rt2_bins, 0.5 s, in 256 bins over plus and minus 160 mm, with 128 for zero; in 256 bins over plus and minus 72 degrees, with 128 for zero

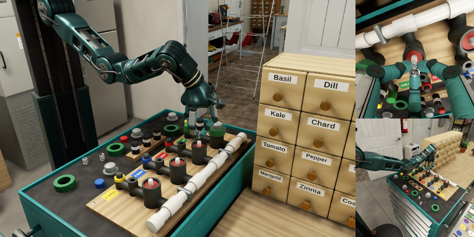R 657 170 102, -1 0 -100, -53 -85 1, 12, tips 0 -14 152, 12 7 152, -13 8 151. Base. Camera 1226 -330 504, -73 54 -42, 61 79 -4

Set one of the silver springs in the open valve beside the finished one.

0 130 128 125 125 127 128 255 128 128 128 128 128 128 128 128 128 128 128 128
